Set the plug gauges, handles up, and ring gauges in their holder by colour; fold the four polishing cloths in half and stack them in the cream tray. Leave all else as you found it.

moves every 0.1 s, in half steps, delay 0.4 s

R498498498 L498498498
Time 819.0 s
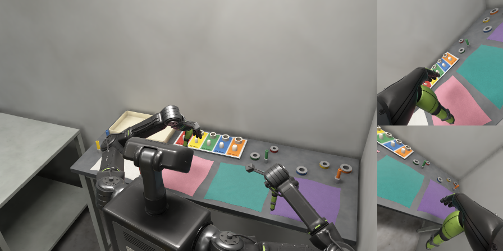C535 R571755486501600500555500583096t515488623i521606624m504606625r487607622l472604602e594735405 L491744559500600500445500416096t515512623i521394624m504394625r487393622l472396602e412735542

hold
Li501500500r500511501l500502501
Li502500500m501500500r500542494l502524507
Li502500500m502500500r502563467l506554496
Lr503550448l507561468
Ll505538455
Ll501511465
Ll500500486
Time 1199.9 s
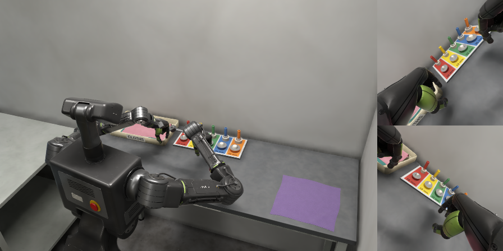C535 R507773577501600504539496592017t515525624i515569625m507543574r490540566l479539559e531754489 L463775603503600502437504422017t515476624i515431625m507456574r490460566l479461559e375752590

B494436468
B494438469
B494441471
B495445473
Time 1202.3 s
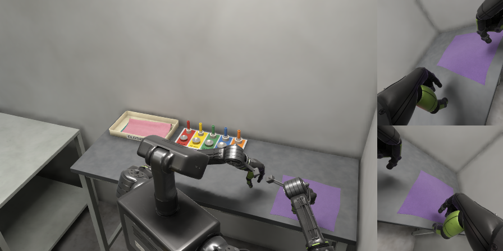C535 R592774492501600502560498580017t515525624i515569625m507543574r490540566l479539559e588754401 L556776528501600500420501440017t515476624i515431625m507456574r490460566l479461559e467753540

R556516495493490503500 L536516467495490507500
R556516495493490505500 L536516467495490505500
R554516495493490505500 L534516469495488505500
R551516496493490505500 L531516471495490507500
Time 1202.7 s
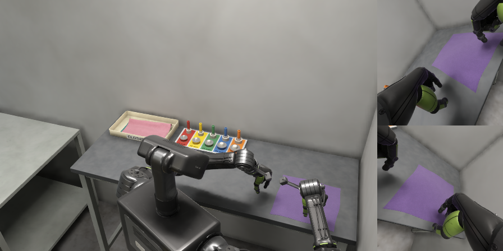C535 R603778491498600496555504583017t515525624i515569625m507543574r490540566l479539559e588753400 L563779522497600496424495435017t515476624i515431625m507456574r490460566l479461559e476753536

R545518495493492503500 L525520474495492505500
R535522496496494501500 L517524481495496503500
R521526497496496501500 L508526489495498503500
R509524497496498501500 L503522494
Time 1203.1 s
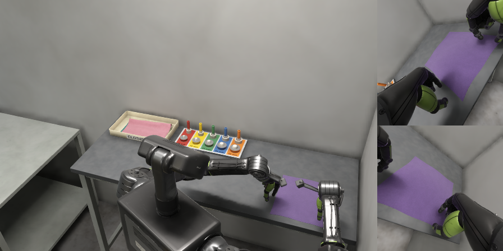C535 R617782490494599490547512587017t515525624i515569625m507543574r490540566l479539559e589750403 L572784514491599491431488429017t515476624i515431625m507456574r490460566l479461559e489754526

R502518498496500501500 L501518496
R500514500 L499512496500500500500
R500508500 L498506498498500502500
L498502500
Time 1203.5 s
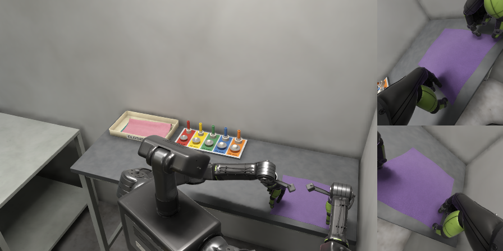C535 R623787489493599486544516588017t515525624i515569625m507543574r490540566l479539559e589750405 L574789511489599488433484427017t515476624i515431625m507456574r490460566l479461559e492755523

hold
hold
hold
hold
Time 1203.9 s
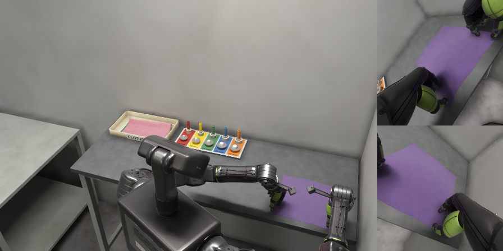C535 R624790489492598485544517588017t515525624i515569625m507543574r490540566l479539559e588751406 L575792511488598487433482428017t515476624i515431625m507456574r490460566l479461559e492756522

hold
hold
L498498502
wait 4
R496498501 L496500499
R496500501
R496502499 L496502501
L498502502
R498502500 L498502500
R496502497 L496504497
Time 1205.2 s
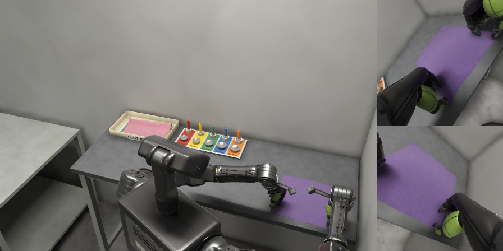C535 R624790489492599485544517588017t515525624i515569625m507543574r490540566l479539559e588751406 L575792511488598487433482428017t515476624i515431625m507456574r490460566l479461559e492756522

R495502493 L495502495
R493502491i500499501 L492502488500500500500i500500501
R494502487 L490502484
R491502480i500497500 L489504478
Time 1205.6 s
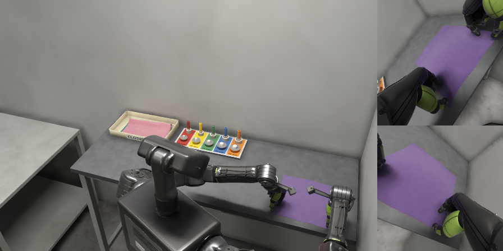C535 R623791489492599485544517588017t515525624i515569625m507543574r490540566l479539559e588751406 L575792511489599487433483428017t515476624i515431625m507456574r490460566l479461559e492756522

R490504476i500495499 L489506472i501505499
R490504474 L485504467i501506499
R489502472 L484504465i501507499
R488502474i501497500 L487502469
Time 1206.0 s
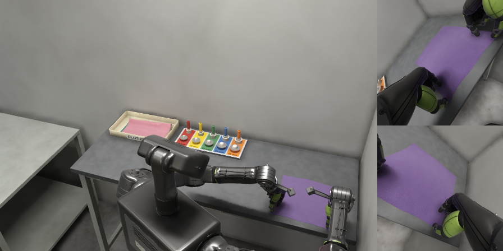C535 R623790488493599486544516588018t515525624i515572626m507544574r490540566l479539559e588751404 L574792510489599488433484427019t515476624i514427626m507456574r490460566l479461559e492757522

R489502480 L488502474
R492502485 L489502480i501504499
R494502487 L490502484
R494502489i500497499 L494502489i501503500
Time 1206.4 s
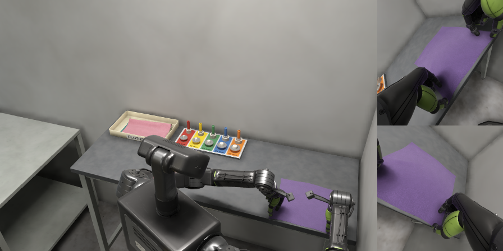C535 R621791483492599485544516588016t515525624i515569625m507544574r490540566l479539559e589752399 L572792503489599488433484427018t515476624i515430626m507456574r490460566l479461559e492759521

hold
hold
L497502495i500501500
hold
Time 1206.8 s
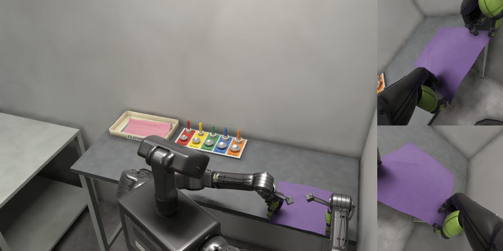C535 R620791480492599485544516588016t515525624i515569626m507544574r490540566l479539559e589753395 L570793500489599488433484427016t515476624i515433625m507456574r490460566l479461559e492760520

hold
R495494495500504498500i499500500 L495494493500502498500i500501500
R493490493503506496500 L495488491505502495500
R493490491509506495500i500501500 L496488489508502491500i500499500
R492492487513508492500 L494494485510502489500i500498500
R493498483516508488500 L493502479514504486500
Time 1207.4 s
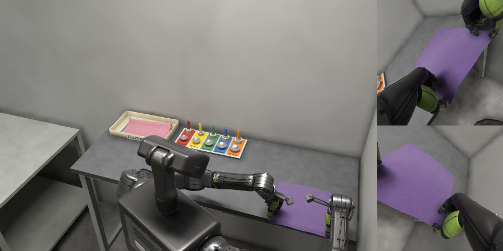C535 R620791479492599485545517588016t515525624i515567625m507544574r490540566l479539559e589753394 L570792499489599488433484428016t515476624i515433625m507456574r490460566l479461559e492760519

R491502480520508487500i500501500 L494506475517504483500m500501500
R491504480523508486500 L493506479519502481500
R493506483525506486500 L492506485522500479500
R494506489525502484500 L493506491522500479500
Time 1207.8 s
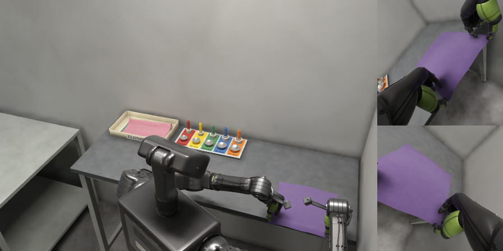C535 R619790477497600494551506586016t515525624i515568625m507544574r490540566l479539559e588755386 L570791496497600497430495428017t515476624i515432625m507456574r490460566l479461559e491761519

R493506493525500484500 L495506493520500479500
R495506495525500484500 L495506495520500477500
R495506493525500482500 L493506495522500477500e494506501
R495506493527500482500 L493508495522500479500
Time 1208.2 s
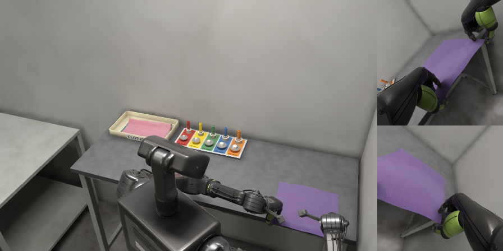C535 R618791474507599510554488583016t515525624i515569625m507544574r490540566l479539559e585757376 L570793493510599510430514430017t515476624i515431626m507457574r490460566l479461559e490764519

R493508495527500484500 L495506495520500479500
R494508497525500484500 L494508497520498479500
R496506499525500482500 L496506499522498479500
R498508500525500482500 L498506502522500477500
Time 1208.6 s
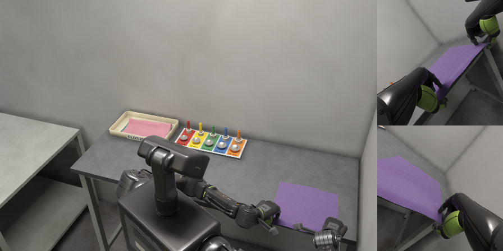C535 R618792473519594529550465579016t515525624i515569625m507544574r490540566l479539559e580761367 L570794492526593526434537434017t515476624i515431626m507457574r490460566l479461559e488766518

R498510500525500484500 L498508502522500477500
R498508502525500484500 L497508504522500479500e501506492
R500508502525502482500 L500506502520500479500
R499508504525502484500 L499506504520500479500e494516487
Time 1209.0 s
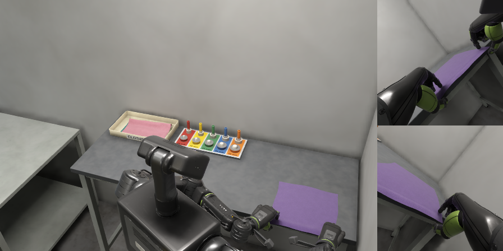C535 R618794473531581549544442569016t515525624i515569625m507544574r490540566l479539559e570770360 L570796492542581542443559443017t515476624i515431626m507457574r490460566l479461559e486769517

R499508506523500486500 L499506506517500483500e487526484
R499504506518500489500 L499504506514500486500
R499504506514500490500 L501502508512500488500e490518488
R499502504510500491500 L501502504508500491500e490518488
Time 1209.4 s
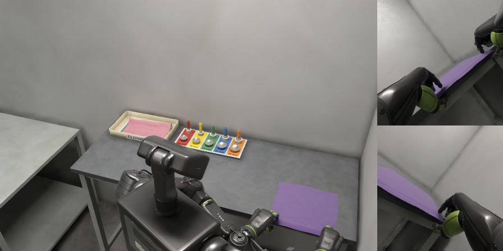C535 R618795474540566563536425556016t515525624i515569625m507544574r490540566l479539559e557783362 L570797493553566553454575453017t515476624i515431626m507457574r490460566l479461559e486771515

R499500504507500495500 L499500504505500493500
L498498502
R498498502502500498500 L498498502502500498500
hold
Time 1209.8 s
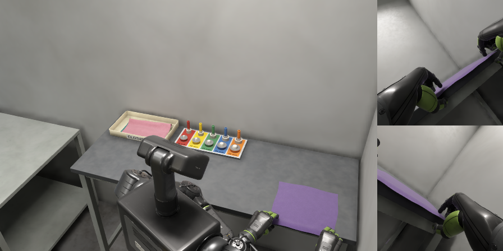C535 R619796476545556570530417548016t515525624i515569625m507544574r490540566l479539559e550789366 L571798495558556558460583460017t515476624i515431626m507457574r490460566l479461559e484774513

L498498500
hold
hold
R498496502t500505500i500496500 L496498499t500495500i500505500
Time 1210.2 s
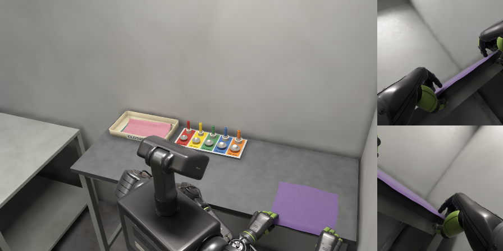C535 R619796476545554571529416545016t515525624i515569625m507544574r490540566l479539559e548791368 L571798495560554560462584462017t515476624i515431626m507457574r490460566l479461559e483776512

L496498497
R500494502 L496496499i500505500
R498494500t500504500i500495500 L498494500t500496500i500506500
R498494500 L498492500i500506500
R498492500t500504500i500495500 L496492497t500496500i501506500
R496492497t500504500i501494500 L496492497t500496500i501507500e495508495
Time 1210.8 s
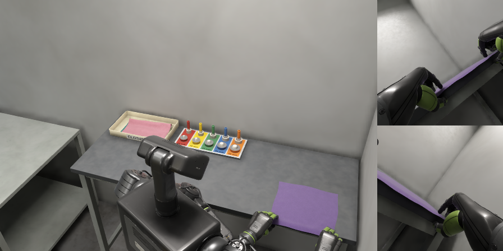C535 R619796476546553571529416545011t515529624i515567625m507544574r490540566l479539559e548791369 L571798495560554560462584462011t515472624i515435626m507457574r490460566l479461559e483776512

R496490497t500504500i501494500 L496492499t500496500i501507499e491512492
R496490497t500499500i501494500 L496492497t500496500i501507499e491512492
R496490497i501493500 L496492497t500495500i501507499e493510495
R496492497i501494500 L496492497t500495500
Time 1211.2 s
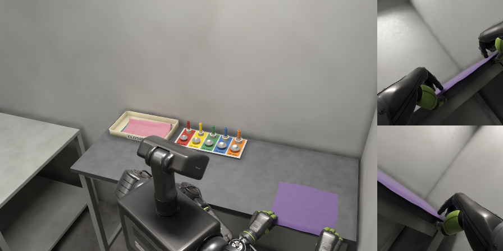C535 R619795476545554571529416545005t515533624i515562626m507544574r490540566l479539559e549790368 L571797494560554560462584462003t515467624i516442626m507457574r490460566l479461559e483776512

R496492497i501493499 L496492499t500495500i501506499
R498492500t500499500i501493498 L498492500t500495500
R498492500i501494498 L498492502t500493500
Lt500493498i501505498
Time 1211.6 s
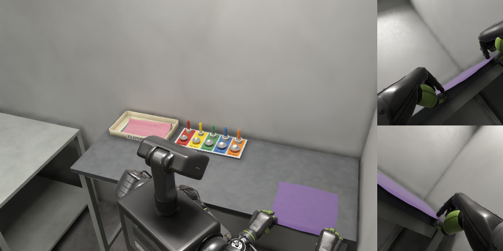C535 R619794476545554571529416545002t515533624i516556626m507544574r490540566l479539559e549790367 L571795494560554560462584462000t515463625i517447626m507457574r490460566l479461559e481778511

R498496500 Lt500489496i501510497m500500497r500500498l500499498
Ri500499500 L498496500t500490496i501509497r500500497l501500497
Lm500500497l501499497
Rt500502500i499502501 Lm500500497r500500497l501499498
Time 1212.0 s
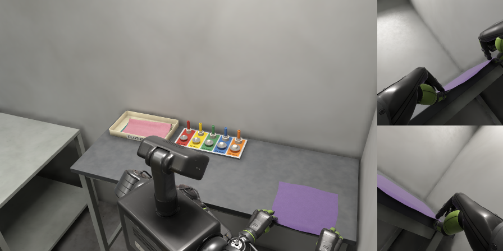C535 R619792475546554571529416545000t515532624i517549625m507544574r490540566l479539559e549790367 L571794494560554560462584462000t515462626i517448626m507457574r490460566l479461559e481778511

Rt500507498i500498499 Lm500500497r500500497l500500498
Rt501513497i501492497m500500497r500500497l500500498 Lm500500497l500500498
Rt501515496i502487495l501500497 Lm500500497r500499497l500500498
Rt501514496m500500497r500500497
